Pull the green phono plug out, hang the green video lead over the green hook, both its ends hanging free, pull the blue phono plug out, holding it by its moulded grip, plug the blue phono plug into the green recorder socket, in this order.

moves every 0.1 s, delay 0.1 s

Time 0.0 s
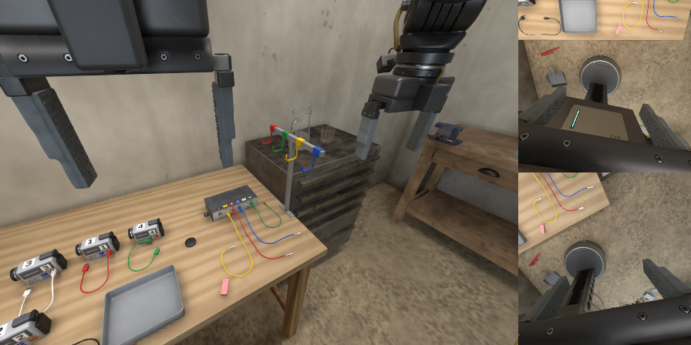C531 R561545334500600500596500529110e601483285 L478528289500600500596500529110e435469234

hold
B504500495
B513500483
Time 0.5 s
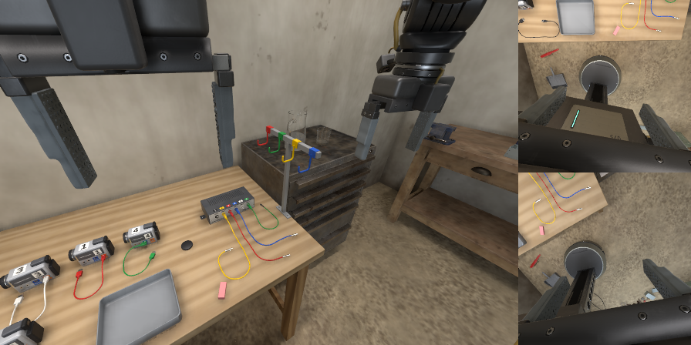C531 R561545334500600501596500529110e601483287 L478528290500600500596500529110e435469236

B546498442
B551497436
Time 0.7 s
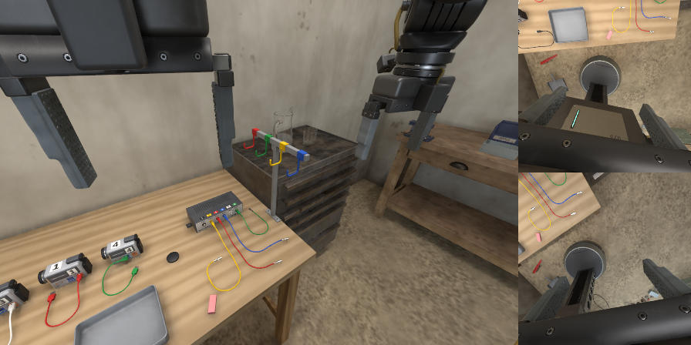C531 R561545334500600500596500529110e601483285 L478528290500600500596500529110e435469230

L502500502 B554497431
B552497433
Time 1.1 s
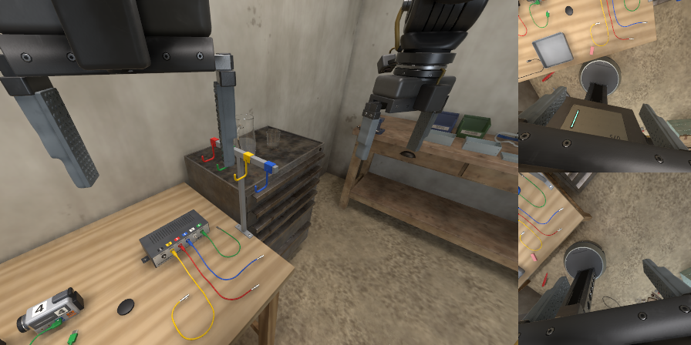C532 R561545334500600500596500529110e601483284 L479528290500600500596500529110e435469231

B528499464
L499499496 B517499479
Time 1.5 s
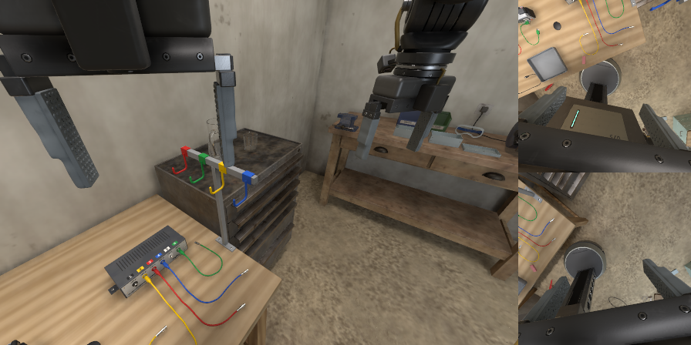C532 R561545334500600500596500529110e602483284 L478528290500600499596500529110e435469234

hold
R499499499
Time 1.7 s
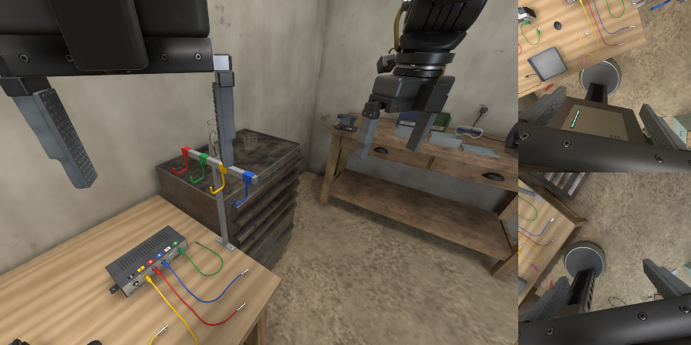C531 R561545334500600500596500529110e602483286 L478528289500600500596500529110e435469235

hold
hold
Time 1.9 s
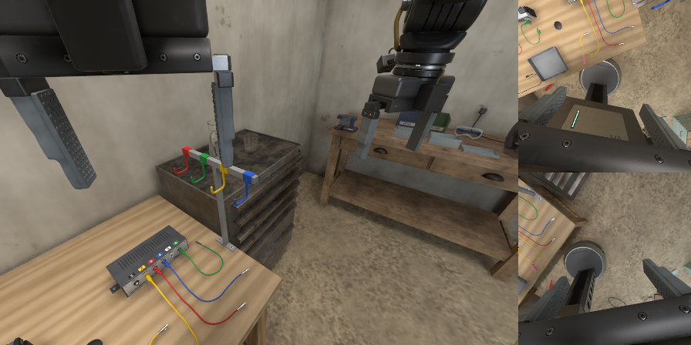C531 R561545334500600500596500529110e601483285 L478528289500600500596500529110e435469235

hold
hold
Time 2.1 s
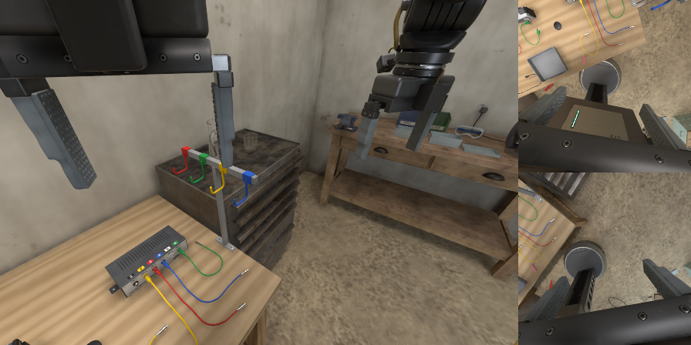C532 R561545334500600500596500529110e601483285 L478528289500600500596500529110e434469234

hold
hold
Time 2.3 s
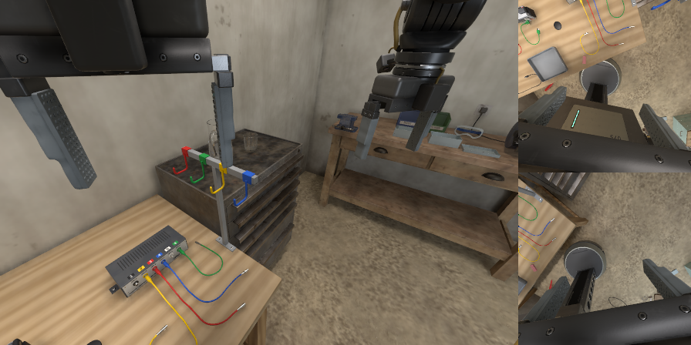C531 R561545334500600500596500529110e601483286 L478528289500600500596500529110e435469235

hold
L498507505500499500460
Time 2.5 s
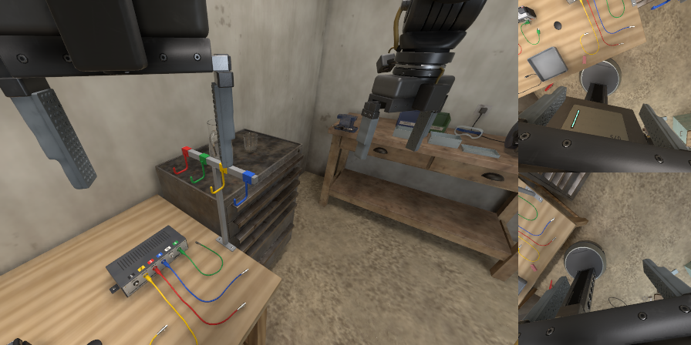C531 R561545334500600500596500529110e601483285 L478528289500600500596500529110e435469234

L495515509501498501460
L490527516502496502460
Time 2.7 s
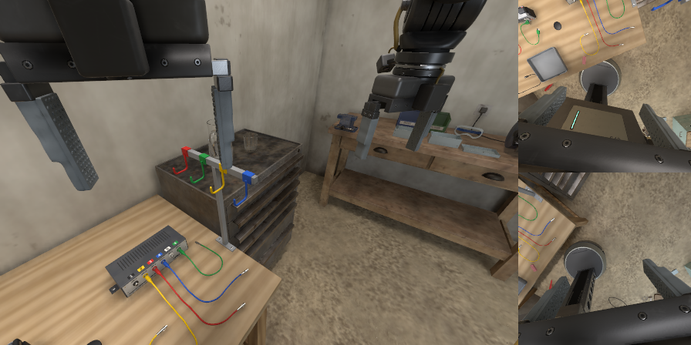C531 R561545334500600500596500529110e601483285 L477531291500600500595500530096e433470237

L486537522503494502460
L484544526504493502460
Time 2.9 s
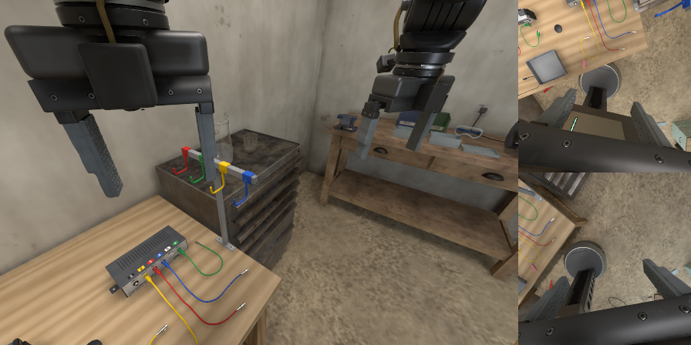C531 R561545334500600500596500529110e601483285 L474540297498600503594501535060e430472242

L483547528504493502460
L483547527504493503467
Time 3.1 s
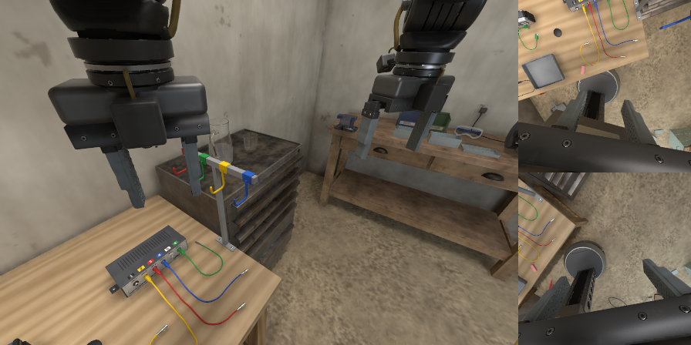C531 R561545334500600500596500529110e601483285 L471550302496600505592502540031e427474248

L484546527504493503500
L484546527505493503500
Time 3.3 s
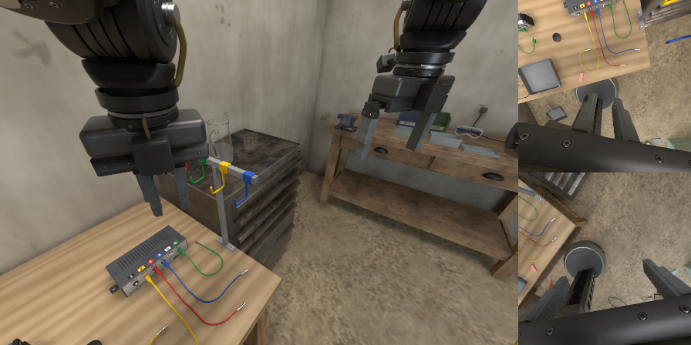C531 R561545334500600500596500529110e601483285 L468556306494600507590503543020e425477255

L484547527505493502500
L483547527504493502500
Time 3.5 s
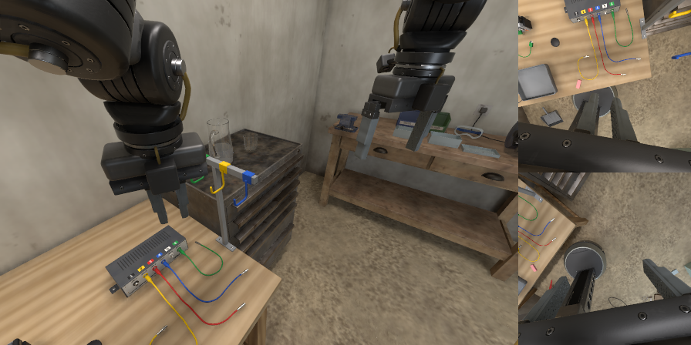C531 R561545334500600500596500529110e601483285 L465566312492599509588503548020e424481261

L483546527504493503500
L483546528504493503500
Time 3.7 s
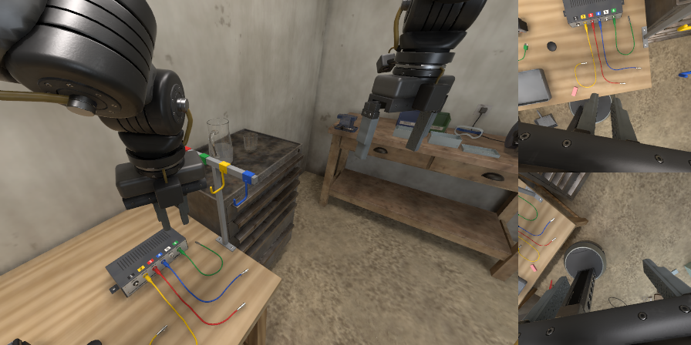C531 R561545334500600500596500529110e602483285 L461578318489599512585503553020e424485268

L483546528505493503500
L483547528505493503500
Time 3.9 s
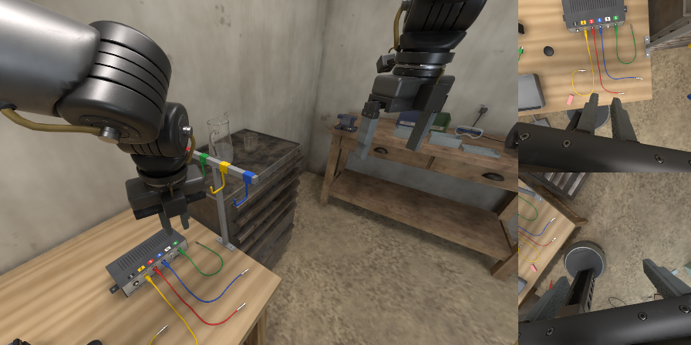C531 R561545334500600500596500529110e601483285 L458585323487598513583503556020e424491274

L483546527504493503500
L483546527504493503500
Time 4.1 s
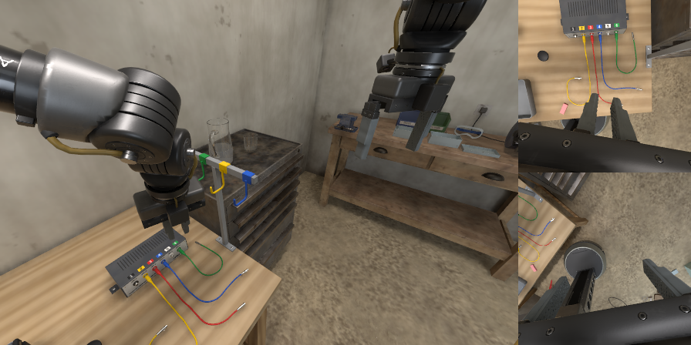C531 R561545334500600500596500529110e601483285 L454596329484597515579504561020e424496280

L483546528504493503500e506530527
L483547528505493503500e506532526
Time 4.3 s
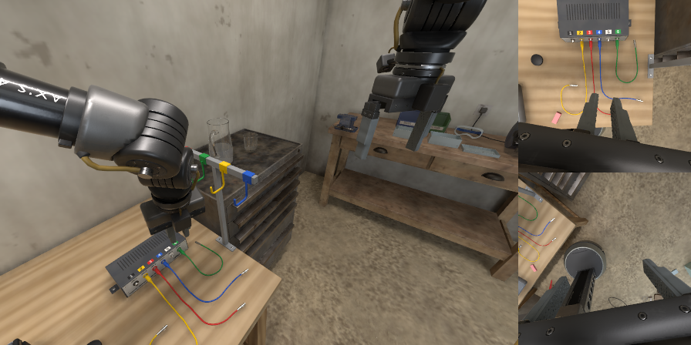C531 R561545334500600500596500529110e601483285 L451606335481597517576504565020e425503286

L483546527505493503500e505534525
L483546527505493502500e503538525
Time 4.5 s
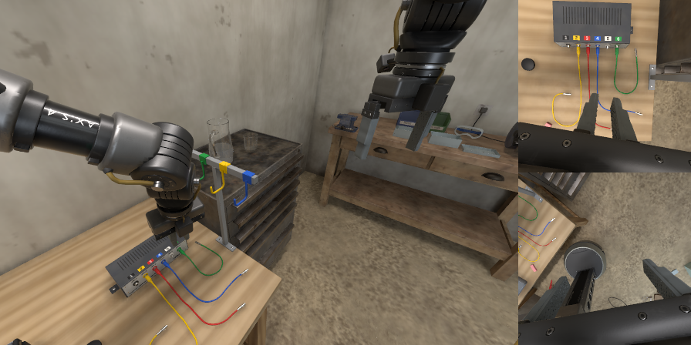C531 R561545334500600500596500529110e601483285 L448613339479596518573503568020e426509291

L483546528505493502500e498544525
L483546528504493503500e498548524
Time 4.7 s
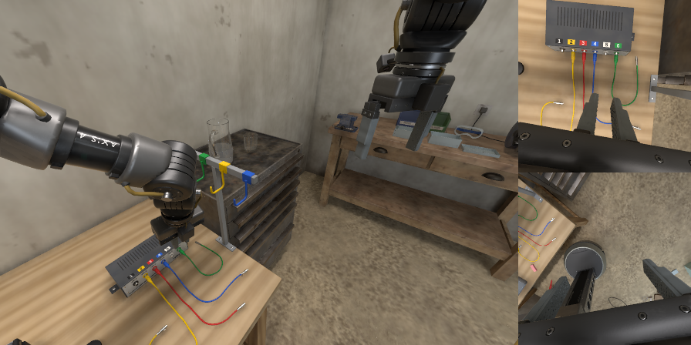C531 R561545334500600500596500529110e601483285 L445622344477595520570502572020e426518296

L483546528504493503500e498551522
L483546527504493503500e500551519
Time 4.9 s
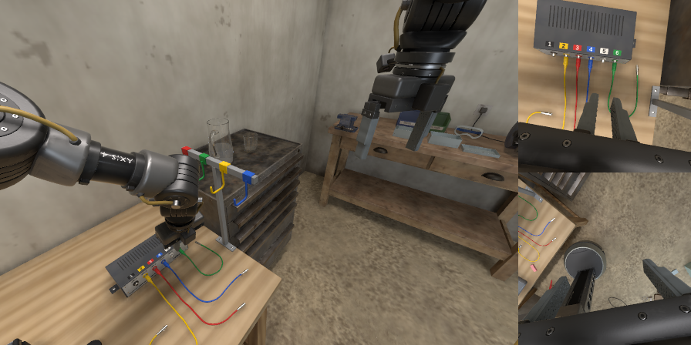C531 R561545334500600500596500529110e601483285 L442631350474594521566502575020e426528301

L484543525504493503500e502548515
L488534520504495502500e501538510
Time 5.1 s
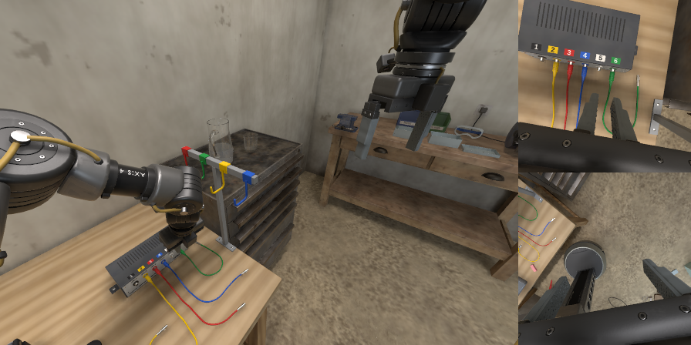C531 R561545334500600500596500529110e601483285 L439640355471593522562501578020e426538304

L491522514503497501500e499530507
L495511508502498501500e498517503
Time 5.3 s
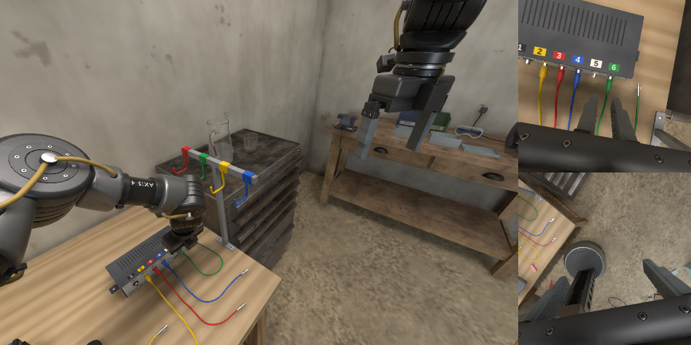C532 R561545334500600500596500529110e601483285 L437645358470593523560500580020e426544305

Le498508501
hold
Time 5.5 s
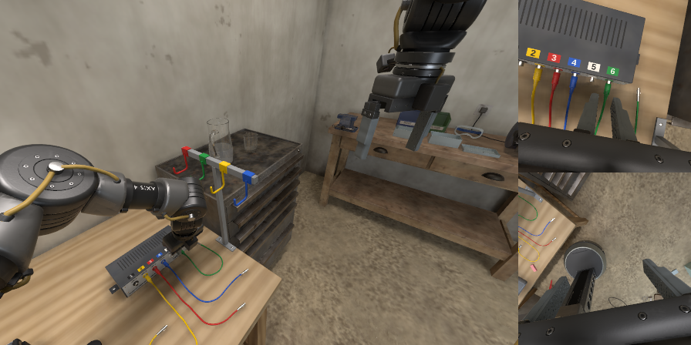C531 R561545334500600500596500529110e601483285 L437647359469592523560500580020e426546306

hold
hold
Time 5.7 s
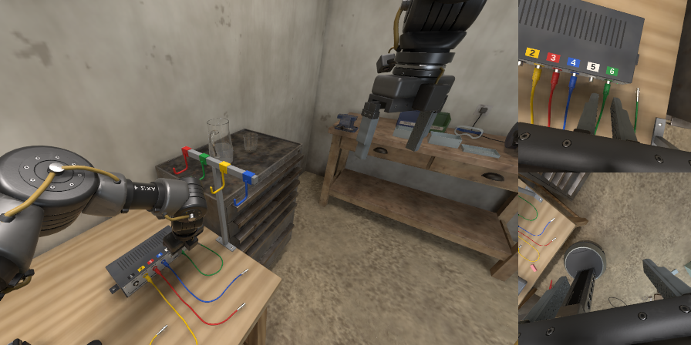C531 R561545334500600500596500529110e601483285 L437647359469592523560500580020e426546306

L497510503
L494520505
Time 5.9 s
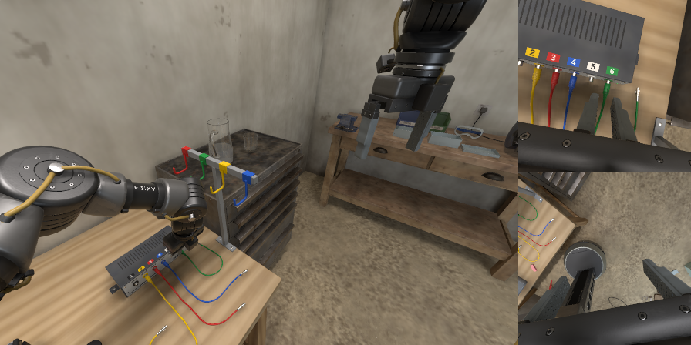C531 R561545334500600500596500529110e601483285 L436648359469592523560500580020e426547306

L493526507
L493523507500501500500
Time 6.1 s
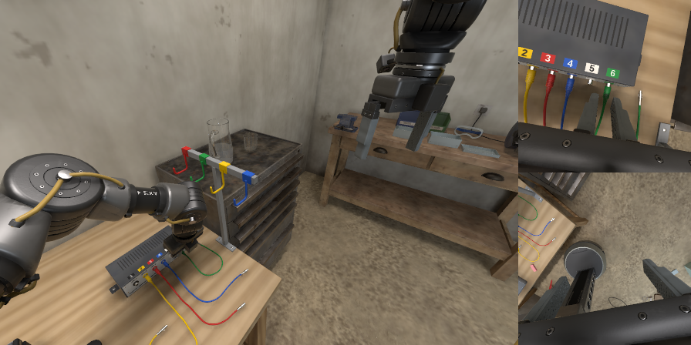C531 R561545334500600500596500529110e601483285 L435653360469592523560500580020e426551307

L496514504
L499505501
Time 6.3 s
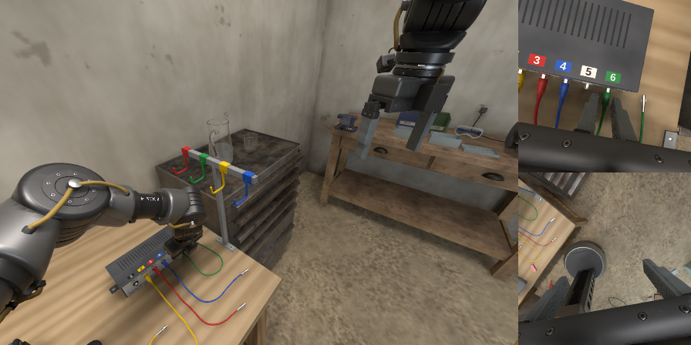C532 R561545334500600500596500529110e601483285 L434656361469592523560500580020e427554307

L500500500
L500500500500500500480
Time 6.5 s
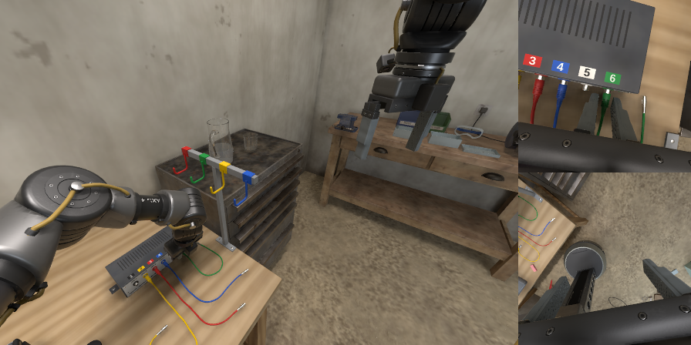C531 R561545334500600500596500529110e601483285 L434657361469592523560500580020e427554307

hold
hold
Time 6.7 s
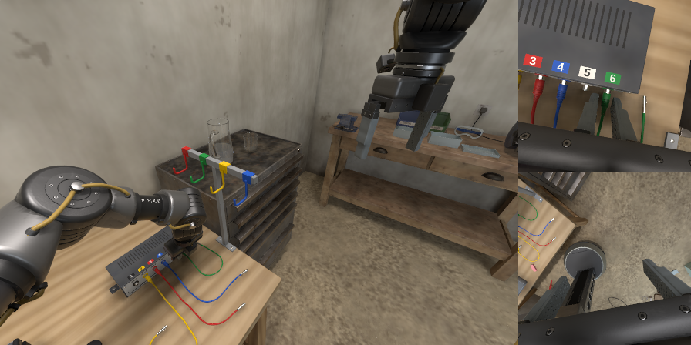C531 R561545334500600500596500529110e601483285 L434657362469592523560500580016e427555307

hold
hold
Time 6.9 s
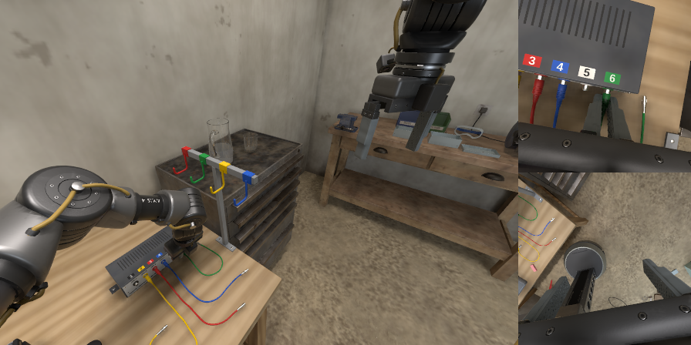C531 R561545334500600500596500529110e601483285 L434657362469592523560500580009e427555307

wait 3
L503500497
L507500494e499502500
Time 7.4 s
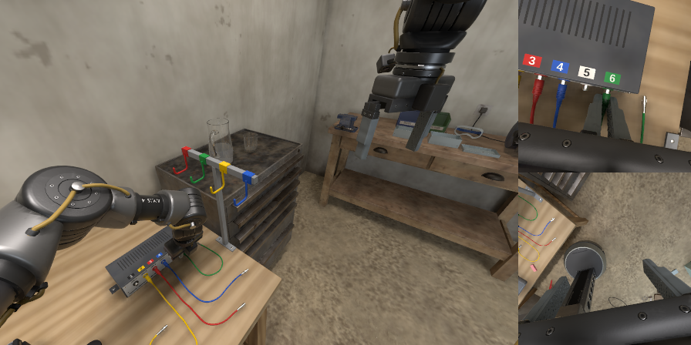C531 R561545334500600500596500529110e601483285 L434657361469592523560500580009e427554307

L511500491e498504500
L515500488e499503500
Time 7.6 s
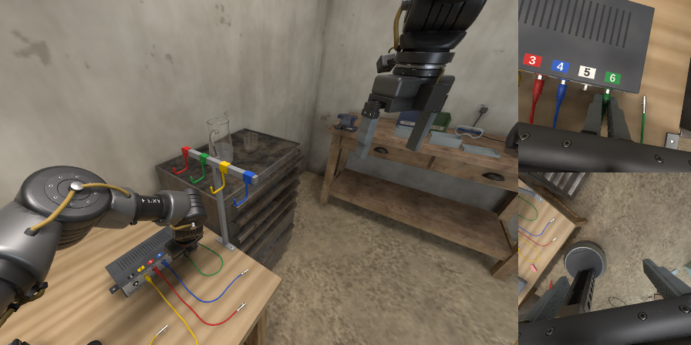C532 R561545334500600500596500529110e602482284 L435656360468592524560500580009e427555306

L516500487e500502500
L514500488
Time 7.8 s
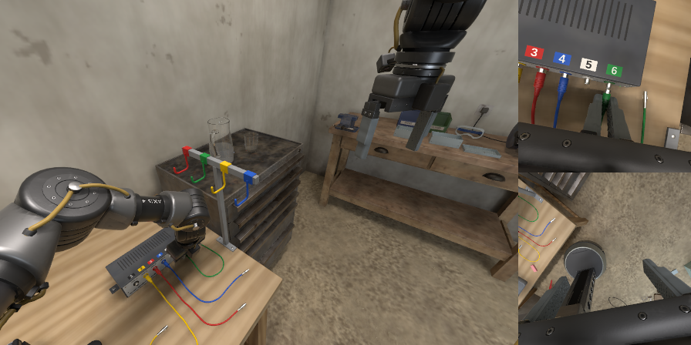C531 R561545334500600500596500529110e602483285 L438657358469592523560500580009e427556307

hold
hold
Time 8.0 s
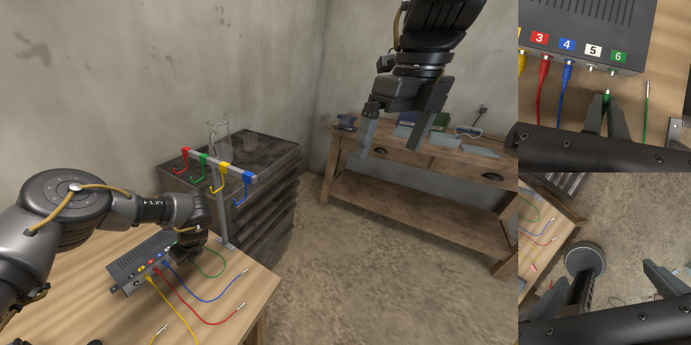C531 R561545334500600500596500529110e601483285 L439657357469592523560500580009e426556307

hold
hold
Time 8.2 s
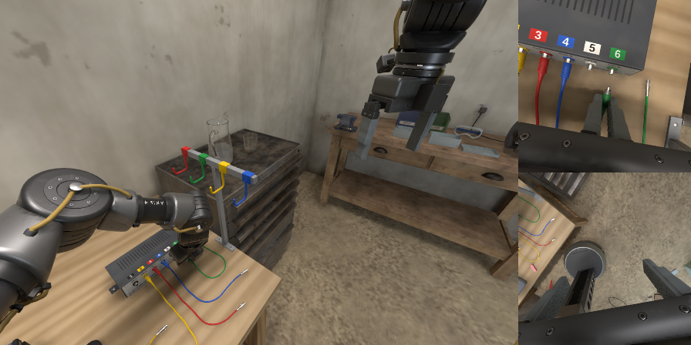C532 R561545334500600500596500529110e602483285 L439657357469592523560500580009e427556307

hold
hold
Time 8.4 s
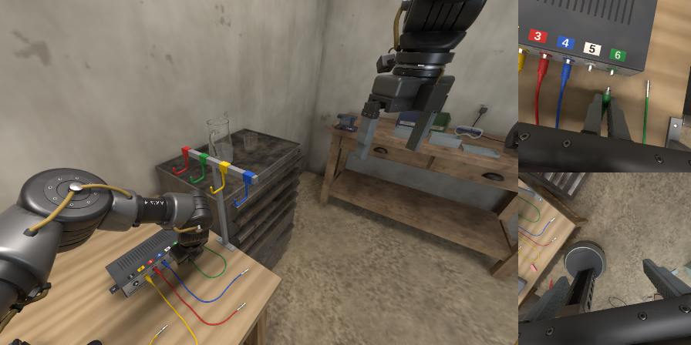C531 R561545334500600500596500529110e601483285 L439657357469592523560500580009e427556307

hold
L500488501503501496500
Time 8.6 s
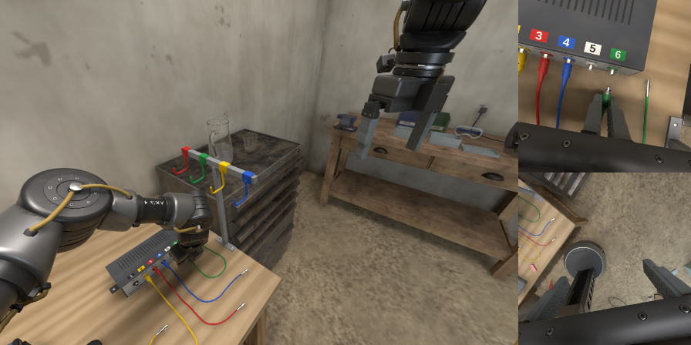C531 R561545334500600500596500529110e601483285 L439657357469592523560500580009e427556307

L501474502506502491500
L500460502509503486500
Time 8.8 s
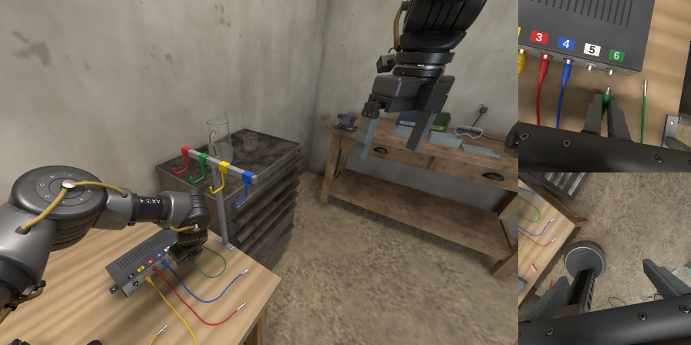C532 R561545334500600500596500529110e601483285 L439652357474593527561494579009e421551305

L500455502510504484500
L500452503511505483500
